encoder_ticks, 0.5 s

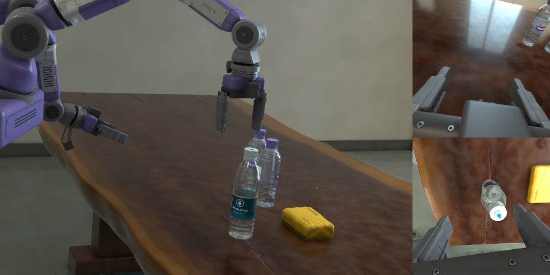R joints 71 34 -36 69 25 63 37, 10 -721 283, 0 0 -100, 59 -81 0, 94. L joints -69 94 -21 95 2 -57 14, 367 -344 131, 51 -78 -37, -84 -55 0, 94. Torso joints 319. Camera -1566 -759 641, 97 7 -24, 10 -99 10
2861,2437,1643,2837,2332,2761,2474,94,1268,3120,1810,3127,2074,1399,2205,94,319

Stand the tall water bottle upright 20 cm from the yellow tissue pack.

2837,2397,1635,2899,2317,2738,2471,94,1269,3120,1809,3128,2073,1398,2205,94,318
